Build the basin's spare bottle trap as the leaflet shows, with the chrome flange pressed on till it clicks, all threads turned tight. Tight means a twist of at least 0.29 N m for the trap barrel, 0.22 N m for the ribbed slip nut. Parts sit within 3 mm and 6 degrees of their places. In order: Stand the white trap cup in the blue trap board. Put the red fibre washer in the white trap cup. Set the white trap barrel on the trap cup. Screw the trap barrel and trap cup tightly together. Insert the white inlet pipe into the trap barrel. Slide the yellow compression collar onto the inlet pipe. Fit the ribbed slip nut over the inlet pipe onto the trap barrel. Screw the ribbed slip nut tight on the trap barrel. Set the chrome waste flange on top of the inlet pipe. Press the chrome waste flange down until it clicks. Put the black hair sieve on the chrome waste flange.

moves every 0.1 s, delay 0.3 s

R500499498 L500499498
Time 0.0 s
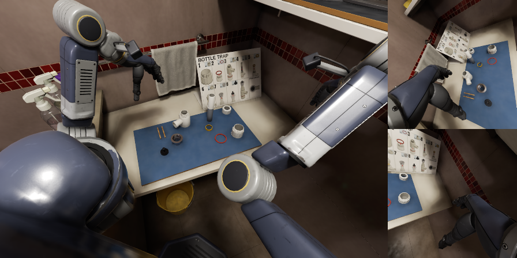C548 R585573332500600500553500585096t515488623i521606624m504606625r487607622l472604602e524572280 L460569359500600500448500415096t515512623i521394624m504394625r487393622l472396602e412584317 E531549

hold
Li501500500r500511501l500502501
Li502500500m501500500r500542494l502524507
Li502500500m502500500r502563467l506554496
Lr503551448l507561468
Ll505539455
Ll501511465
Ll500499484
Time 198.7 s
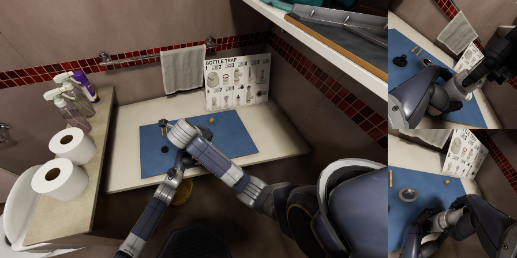C551 R502635339502600497552502586043t515517624i524575625m506575625r490543556l478542551e545622283 L502650339587514547548500412051t516490624i524425625m506424625r490457556l478458551e443627222 E486552

R500498498t499500500i500499500m500499500
Rt500499500i500501500m500501500
R500498499500497500500t500498500i500502500m500502500
R500500499500479500500t500497500i500503500m500503500
R500501499500458500500t500492500i500507500m500507500r500499502l500499501
R500500498500450501500m500509500r500499504l501498505
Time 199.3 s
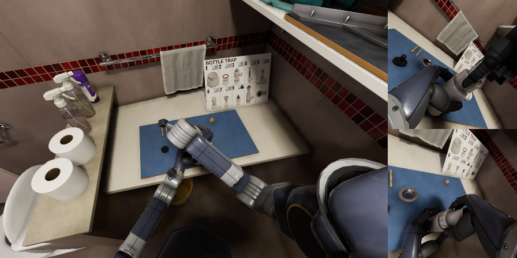C551 R502635339502600497551502586048t514515625i524577626m506577626r490543556l478542551e545622283 L502650339587514547548500412051t515490624i524425625m506424625r490457556l478458551e443627222 E486552

R500499498500449501500t501497500i500503500m501504500l500499504
R499499499501448500500r500499506l501498504
R499499499501448500500t500502500l501499504
R500499499501449501500m500499500r500499504l501499504
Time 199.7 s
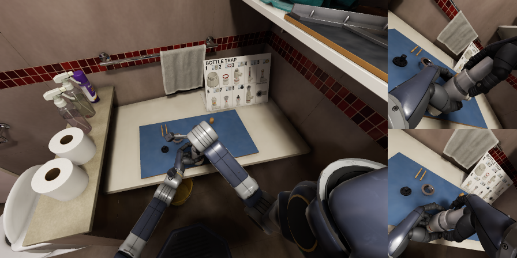C551 R502635338504600498492503600062t514508625i524584626m506585626r490542559l478540553e550625272 L502650339587514547548500412051t515490624i524425625m506424625r490457556l478458551e443627222 E486552

R501500499501449501500t500501500r500499503
R501500499500448500500r500500502
R501499498500448500500r500500501l500500501e522485541
R501499498500448500500
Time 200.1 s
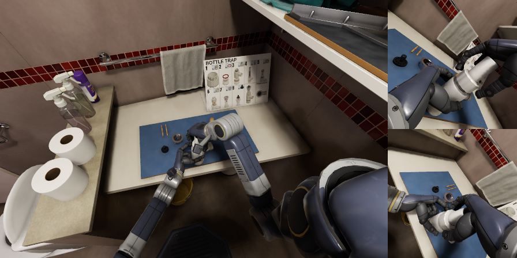C551 R502635339504600502424502564060t515509625i524584626m506584626r490541564l479539558e553626267 L502650339587514547548500412051t515490624i524425625m506424625r490457556l478458551e443627222 E486552

R501500498500448500500
R500499499500448500500
R499499499500448500500
R499499498500448500500e505461547
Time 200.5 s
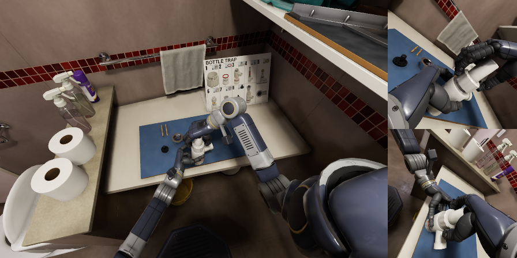C551 R502635339502600505401502490060t515509625i524584626m506584626r490540566l478539559e561620283 L501650339587514547548500412051t515490624i524425625m506424625r490457556l478458551e443627222 E486552

R500499498500449500500e509449550
R501500499500450500500e502443548
R501500499499453501500e491447540
R501499500499471501500e490467523
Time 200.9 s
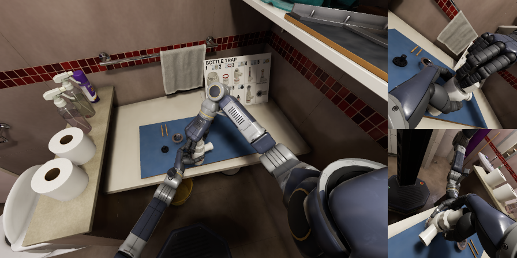C551 R502635338498600505438503421059t515509625i524584626m506584626r490540566l478539559e564606303 L502650339587514547548500412051t515490624i524425625m506424625r490457556l478458551e443627221 E486552

hold
R500499498500499500500
hold
R499500499
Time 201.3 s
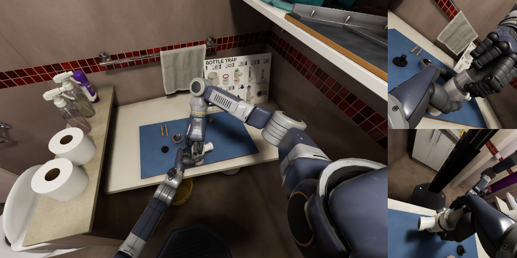C551 R502635339496600502489502401059t515509625i524584626m506584626r490540566l478539559e563586319 L502650339587514547548500412051t515490624i524425625m506424625r490457556l478458551e443627221 E486552

R499500499t500503500i500496500m500495500
Rt500504500i500495500
Rt500504500m500495500
Rt500504500i500495500m500494500
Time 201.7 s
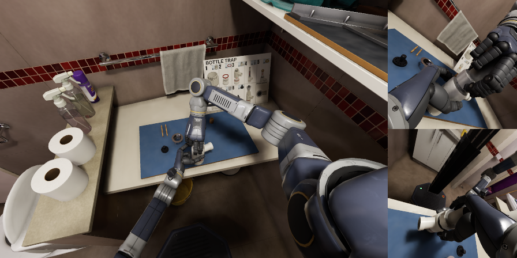C551 R502635338496600502489501401059t515509625i524584626m506584626r490540566l478539559e563585319 L502650339587514547548500412051t515490624i524425625m506424625r490457556l478458551e443627221 E486552

Rt500504500i500495500m500494500
Rt500504500i500494500m500499500
Rt500506499i499497499m500496498
Rt501519497i498491498m500490497r500500498l501501498
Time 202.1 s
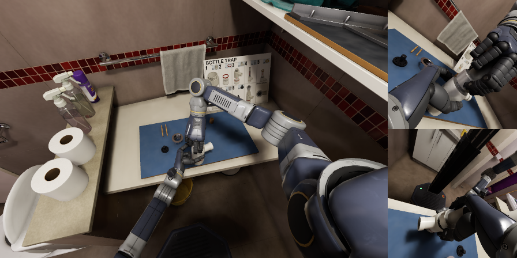C551 R502635338496600502489501401048t515514625i524577626m506577626r490540566l478539559e563585319 L502650339587514547548500412051t515490624i524425625m506424625r490457556l478458551e443627221 E486552

Rt503532492i498484497m499484495r500500497
Rt503535490i498482496m499482494l501501497
R499499499501504500500t503536489i498481495m500481494r500500497
R499499498501522500500i498481495m500481494r500500497l500500498e518499495
R499500498500541500500l500500498
R500500498500550500500i498481496r500500497l500500498e536517475
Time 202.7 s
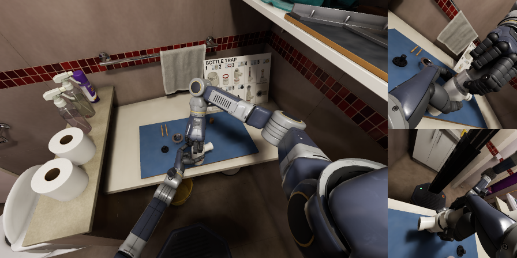C551 R502635338496600502488502401044t515517624i524575625m505576625r490540563l479540557e563586319 L502650339587514547548500412051t515490624i524425625m506424625r490457556l478458551e443627221 E486552

R500500498500552500500e532526467
R499500499500552500500t503533491i498483497m500483495r500501497l500501498
R499500499500551500500t504528493i498486497m500486496r500501497l500501498
R499500499500551500500t504531492i497484497m500484496l500501498
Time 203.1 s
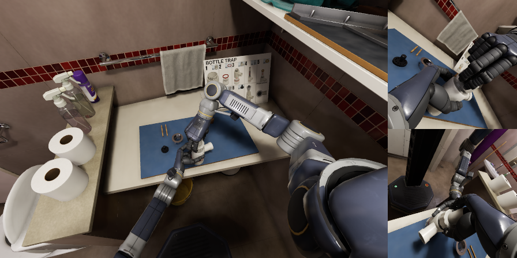C551 R502635338499600505432502426043t514516624i525574625m506575625r490540560l479540554e574589313 L502650339587514547548500412051t515490624i524425625m506424625r490457556l478458551e443627221 E486552

R499500499500552500500t504528493i497486497m500486496r500501498l500501498
R499500498500552500500
R499500499500551500500r500502499
R499500499500551499500t504532491i498484496m500484495
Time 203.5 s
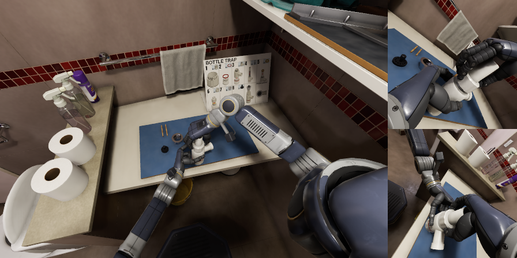C551 R502635338502600504400502497044t514516624i524575626m506575625r490541557l478541552e584601296 L502650339587514547548500412051t515490624i524425625m506424625r490457556l478458551e443627222 E486552

R499500499500552499500t504535490i498482496m500482495
R499500499500552499500t504536489i498481495m499481494e469519493
R499500499499552499500
R500500499499552499500t505536489
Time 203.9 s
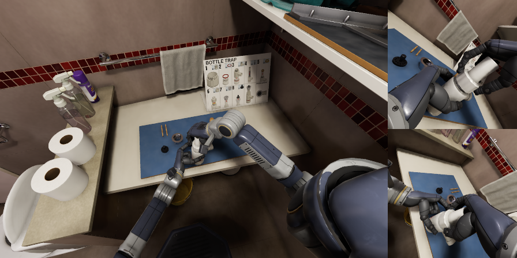C551 R502635339504600502427501569044t514516624i524575625m506575625r490543556l478542551e580613282 L502650339587514547548500412051t515490624i524425625m506424625r490457556l478458551e442627222 E486552

R500501498500549499500e467501522
R500500498500534499500
R500500498499518498500
R500500498499511498500
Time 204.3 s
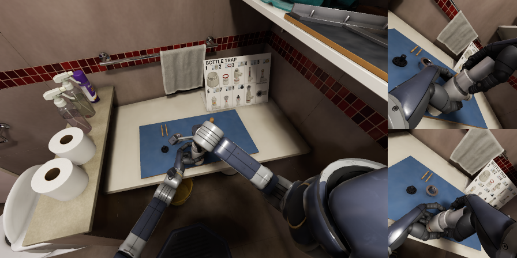C551 R502635339503600499498501600043t514517624i524574625m505575625r490543556l478542551e565619281 L502650339587514547548500412051t515490624i524425625m506424625r490457556l478458551e443627222 E486552

R500500498499509499500
R500500498499509500500
R500500498499509499500
R500500498499509499500 Lt503462491i498517497m500519493
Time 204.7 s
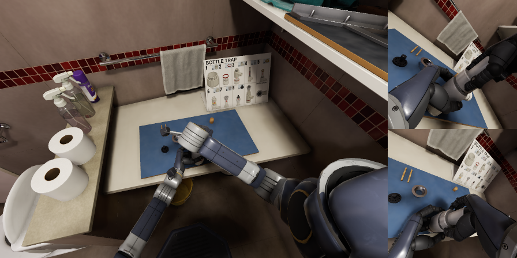C551 R502635339503600498527501596043t515517624i524575625m505575625r490543556l478542551e558619287 L502650339587514547548500412051t515490624i524425625m506424625r490457556l478458551e443627222 E486552

R499500498500509500500
R498499499500509500500
R496497500500509501500e476507489
R499499499499508500500e469515474
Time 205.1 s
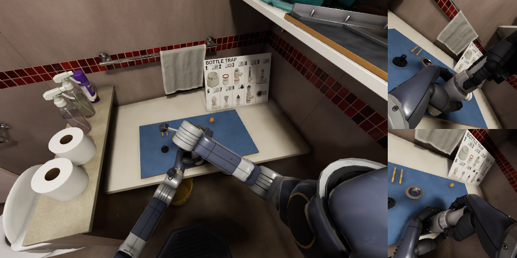C551 R502635339503600498540501591043t515517624i524575625m505575625r490543556l478542551e555618289 L502650339587514547548500412051t515490624i524425625m507424625r490457556l478458551e443627222 E486552

R502502496499505499500
hold
R501500498
hold
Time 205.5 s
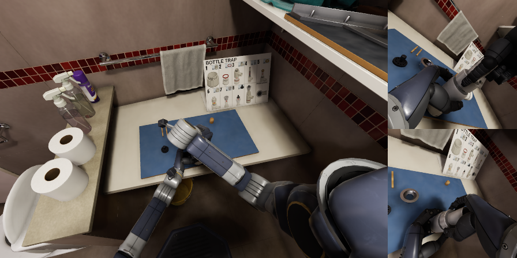C551 R501635339502600497552501586043t514517624i524575625m505575625r490543556l478542551e547621284 L502650339587514547548500412051t516490624i524425626m507424624r490457556l478458551e443627222 E486552

hold
hold
R499499498t503524495i498487498m501488497
Rt501506500i499497500m500497500
R500499499t500499500i500501500m500501500
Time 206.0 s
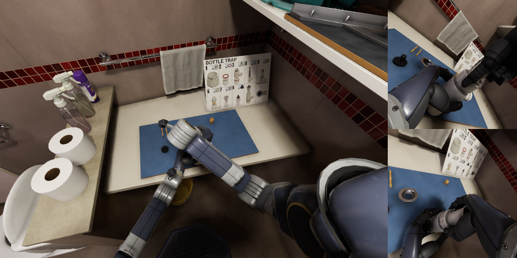C551 R502635339502600497552501585043t515517624i524575625m505575625r490543556l478542551e546622283 L502650339587514547548500412051t516490624i524425626m507424624r490457556l478458551e443627222 E486552

R500499499499496500500t500498500i500502500m499502500
R500500498499478500500t500497500i500503500m500503500
R500501498500459500500t500495500i500504500m500504500r500499501l500500501
R500500498500450500500t500493499i500508499m501508499r500498504l500498504
R500498498501448500500t500496499m501505499l500499503
